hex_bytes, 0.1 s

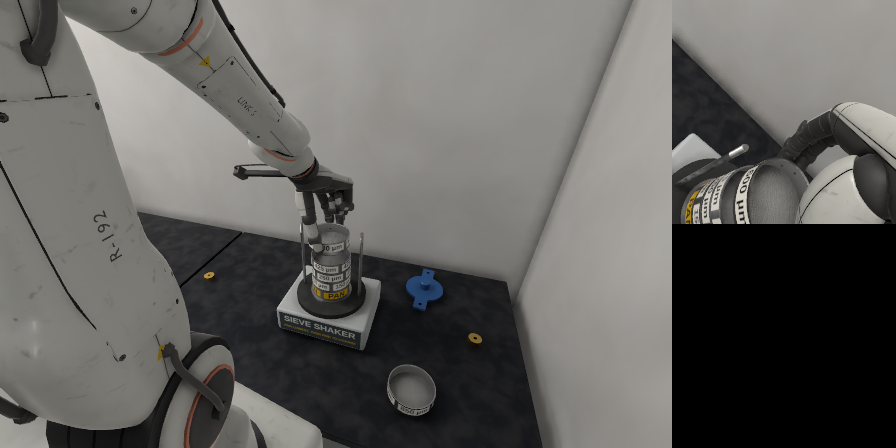R -22 391 632, 20 98 -8, 31 2 95, 93, tips 21 8 177, 33 122 178, 9 123 178, -15 61 79, -31 59 72. Base. Camera 671, 0 50 87, 100 0 0

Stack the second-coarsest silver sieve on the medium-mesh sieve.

81381E86C8008008006D0800800800800800800800800800800800800800800800800800800
